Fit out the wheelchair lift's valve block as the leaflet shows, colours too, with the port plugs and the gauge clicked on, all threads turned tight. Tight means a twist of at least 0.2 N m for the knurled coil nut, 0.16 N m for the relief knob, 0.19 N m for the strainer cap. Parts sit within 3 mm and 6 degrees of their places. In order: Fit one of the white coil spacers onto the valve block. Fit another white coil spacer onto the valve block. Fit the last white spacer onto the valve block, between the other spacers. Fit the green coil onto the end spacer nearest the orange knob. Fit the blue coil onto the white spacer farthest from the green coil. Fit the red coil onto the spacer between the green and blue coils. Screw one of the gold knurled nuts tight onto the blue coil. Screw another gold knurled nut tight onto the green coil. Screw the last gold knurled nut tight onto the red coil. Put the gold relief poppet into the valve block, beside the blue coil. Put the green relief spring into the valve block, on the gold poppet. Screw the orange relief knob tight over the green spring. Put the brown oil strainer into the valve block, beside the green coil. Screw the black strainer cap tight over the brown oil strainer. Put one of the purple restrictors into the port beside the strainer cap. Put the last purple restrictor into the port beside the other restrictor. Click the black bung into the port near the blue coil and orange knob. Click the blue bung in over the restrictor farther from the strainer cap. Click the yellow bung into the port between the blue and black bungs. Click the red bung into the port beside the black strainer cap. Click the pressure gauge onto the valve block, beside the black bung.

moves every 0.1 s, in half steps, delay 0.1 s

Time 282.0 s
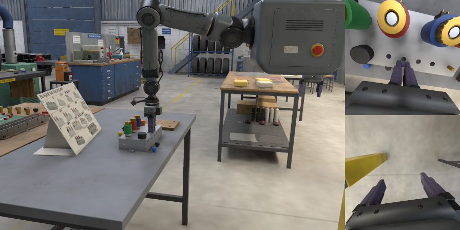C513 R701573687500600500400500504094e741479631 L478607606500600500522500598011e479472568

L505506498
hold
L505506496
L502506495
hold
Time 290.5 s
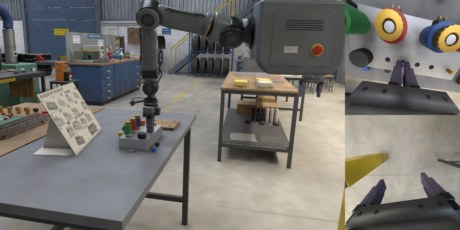C513 R701573687500600500400500504094e741479631 L476607607499600500521500598011e479473569

L519506507
hold
L520508504
L517508503
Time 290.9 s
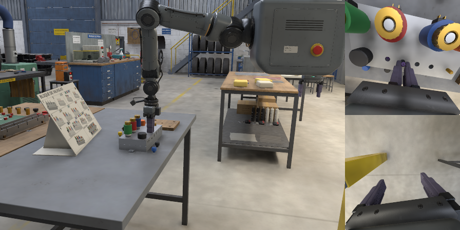C513 R700573687500600500400500504094e741479631 L477607607498600500521501598011e479473569

L514508502
L512508501
L509508500
L506508499
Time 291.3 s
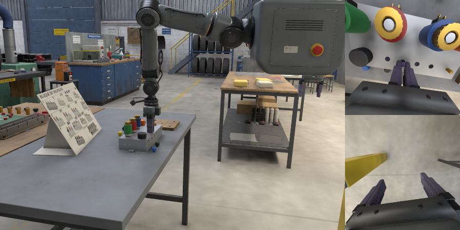C513 R701573687500600500400500504094e741479631 L477607607499600500521500598011e479473569

L504508498
hold
L501508497
L503506497
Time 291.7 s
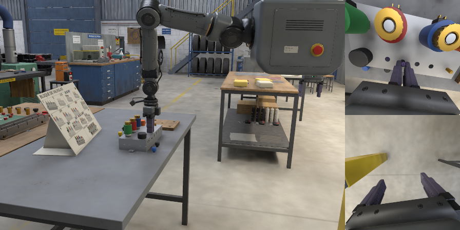C513 R701573687500600500400500504094e741479631 L477607607500600501522500598011e479473569

L505506498
hold
L506506499
hold
L504508498
hold
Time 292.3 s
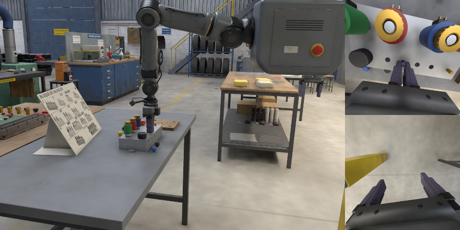C513 R701573687500600500400500504094e741479631 L476608607499600501522500598011e479473569

hold
hold
L506506499
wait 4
L505506498
hold
L504508498
L504506500
hold
L505506502
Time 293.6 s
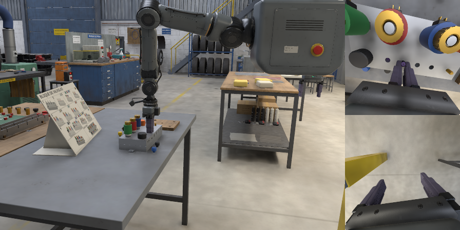C513 R701573687500600500400500504094e741479631 L476608607500600500522500598011e479473569

hold
L507506501
L509506500
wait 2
L510508498
hold
L509506496
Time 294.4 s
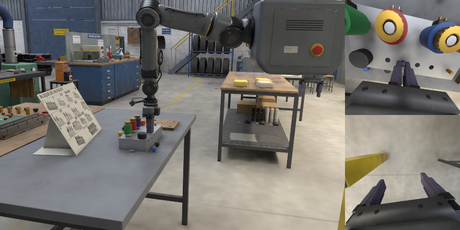C513 R701573687500600500400500504094e741479631 L476608607499600500522500598011e479473569

L508506494
L508508494
L506508495
L504508494
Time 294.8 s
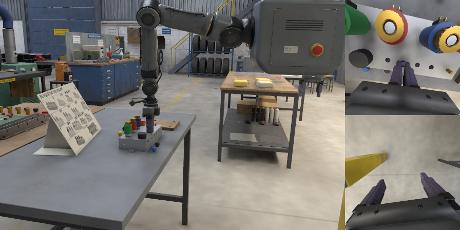C513 R701573687500600500400500504094e741479631 L476608607499600501522499598011e479473569

hold
L502506495
L500506496
L501506497
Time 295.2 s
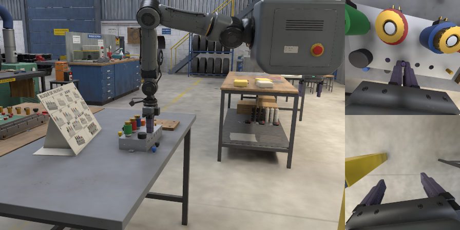C513 R701573687500600500400500504094e741479631 L476608607500600501522499598011e479473569

L499506498
L500506500
L499506503
L501506502
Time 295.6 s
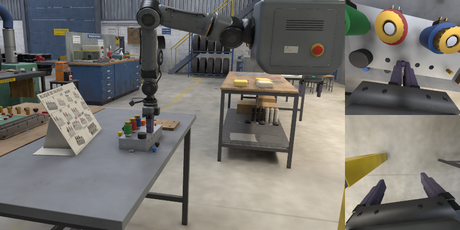C513 R701573687500600500400500504094e741479631 L476608607500600500522500598011e479473569

L502506504
L502504505
L505504506
L507506506
hold
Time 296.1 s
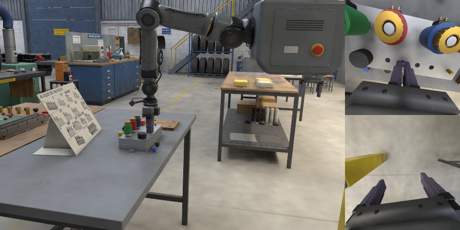C513 R701573687500600500400500504094e741479631 L476608607500600500522500598011e479473569

L510504507
L511506506
L513506505
L515506504
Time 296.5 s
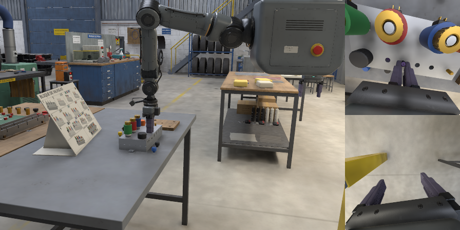C513 R701573687500600500400500504094e741479631 L476608607499600500521500598011e479473569

L516506501
hold
L515508500
L514508496
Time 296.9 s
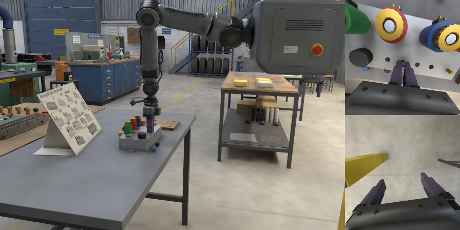C513 R701573687500600500400500504094e741479631 L477607607498600500521500598011e479473569

L513508494
hold
hold
L520502491498500495500
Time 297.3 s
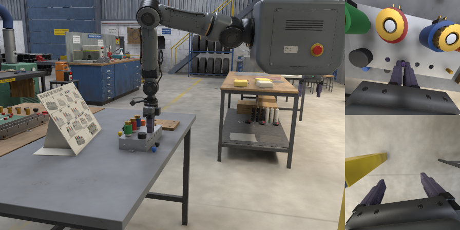C513 R701573687500600500400500505094e741479631 L477607607499600501522499598011e479473569

L528498489
L524498491498500495500
L511496495
hold
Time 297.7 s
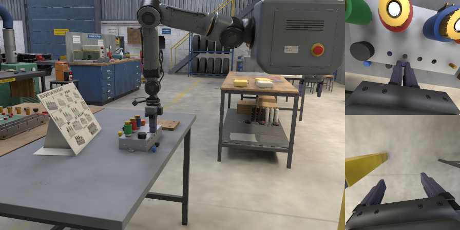C513 R701573687500600500400500504094e741479631 L480607605502600500521500598011e479472568

hold
hold
hold
L498502501
L496506502
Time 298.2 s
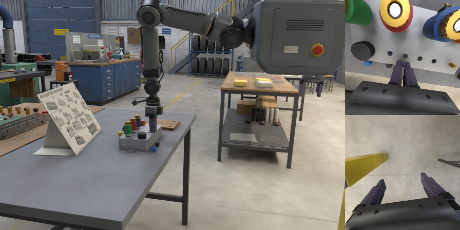C513 R701573687500600500400500504094e741479631 L480606605502600500521500598011e479471568

L498508501
L500510500
L500516500
L500520500
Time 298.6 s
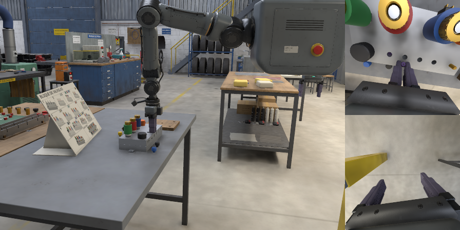C513 R701573687500600500400500504094e741479631 L480607605502600500521500598011e479472568

L502518499
hold
hold
L504506498
L501498502499500503500
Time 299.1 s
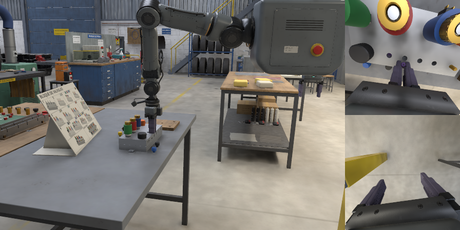C513 R701573687500600500400500504094e741479631 L479608606501600500521500598011e479472569

L486496513501500513500
L467496528505500524500
L461496535507500530500
L468498530506500528500
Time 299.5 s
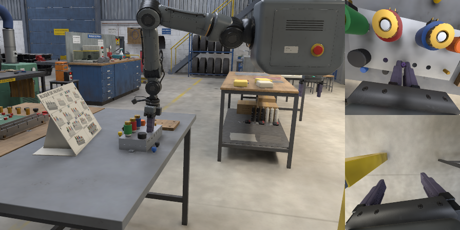C513 R701573687500600500400500504094e741479631 L475607610489599502521500598011e479473569

L481504515503500516500
L494510505
L496510502501500502500
L498512501
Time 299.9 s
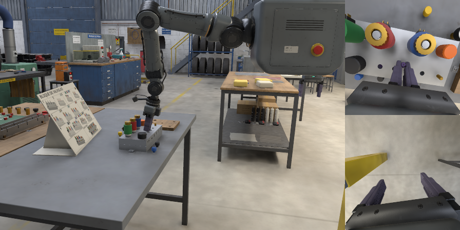C513 R701573687500600500400500504094e741479631 L472607613480598504521500598011e478475570

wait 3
L498514501
hold
hold
L501508497501500506500
L506504495502500508500
hold
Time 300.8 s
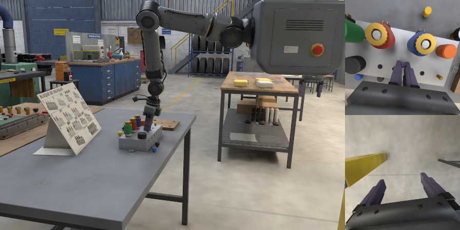C513 R701573687500600500400500504094e741479631 L472607613478597505522500598011e478475570

hold
hold
L502500499500500500500
hold
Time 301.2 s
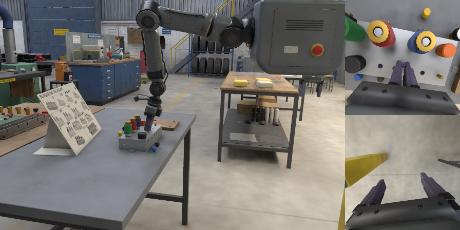C513 R701573687500600500400500504094e741479631 L472607612476597505521500598011e478475571

hold
hold
L500500500500500500510
L500502500500500500507
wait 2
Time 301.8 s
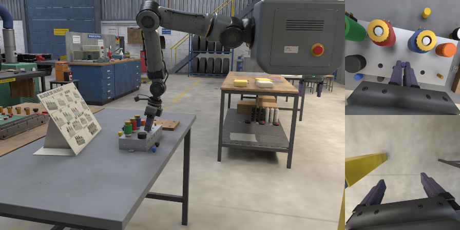C513 R701573687500600500400500504094e741479631 L472607612476597505521500598011e479475570

hold
hold
hold
hold
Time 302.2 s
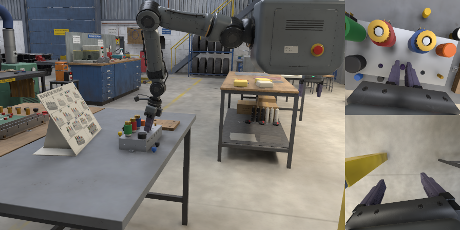C513 R701573687500600500400500504094e741479631 L472607612476597505521500598018e479475570

hold
hold
L502498499496500486500
L504496498494500472500
L502494499494500468500
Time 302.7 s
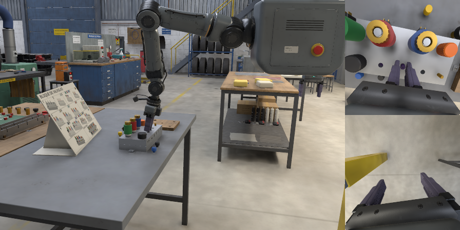C513 R701573687500600500400500504094e741479631 L473607612483598503521500598018e479474570

L502494499493500470500
L502496499496500482500
hold
hold
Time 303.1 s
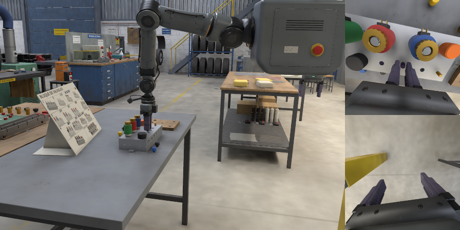C513 R701573687500600500400500504094e741479631 L473606612500600500522500598018e479474570

hold
hold
L500500500500500500490
hold
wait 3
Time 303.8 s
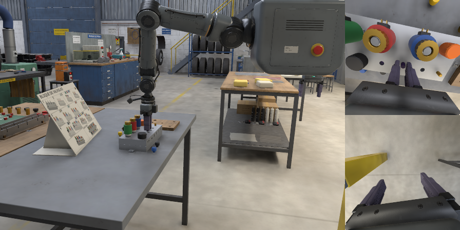C513 R701573687500600500400500504094e741479631 L473606612500600500522500598018e479474570

hold
L500498500
L500490500500500500497
L500486496500498500497
L503488488500498500497
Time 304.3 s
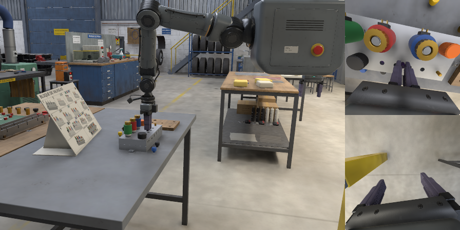C513 R701573687500600500400500504094e741479631 L473605612500600500522500598011e479473570

L506494480500500500497
L507502477500500500504
L503504483500500500500
hold
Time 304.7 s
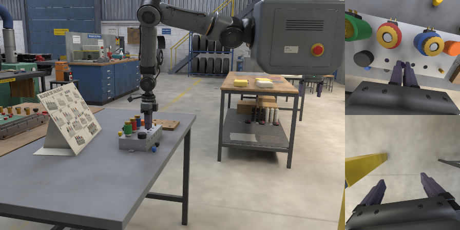C513 R701573687500600500400500504094e741479631 L474603608500600500521500598011e480470568

hold
L502502499
hold
hold
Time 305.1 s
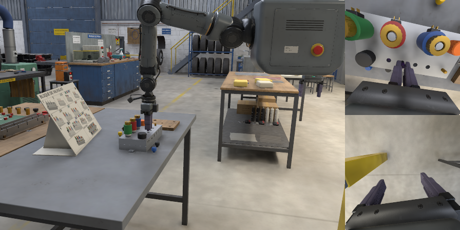C513 R701573687500600500400500504094e741479631 L474604607500600500521500598011e480470568

hold
L500504500
L502508499
L502510499
L500510500
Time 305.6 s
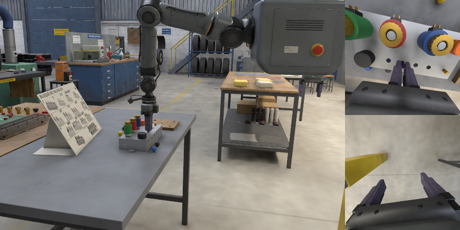C513 R701573687500600500400500504094e741479631 L475605607500600500521500598011e479471568

L500510500
L500510500
hold
hold
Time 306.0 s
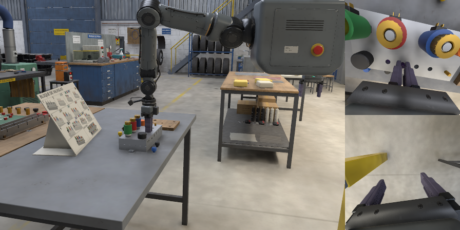C513 R701573687500600500400500504094e741479631 L475607607500600500521500598011e479472569

hold
L500500500500500500525
hold
hold
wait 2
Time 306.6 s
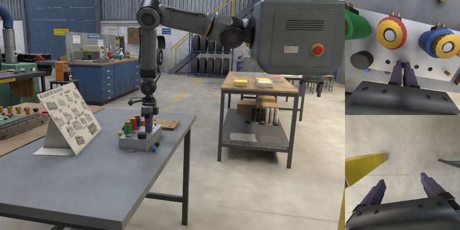C513 R701573687500600500400500504094e741479631 L475607607500600500521500598017e479472569

hold
L501490497
L506470493
L519462478
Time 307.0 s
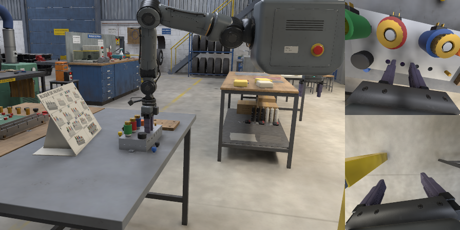C513 R701573687500600500400500504094e741479631 L475606607500600500521500598036e479472569

L538470454
L547492443
L544518451
L530534469
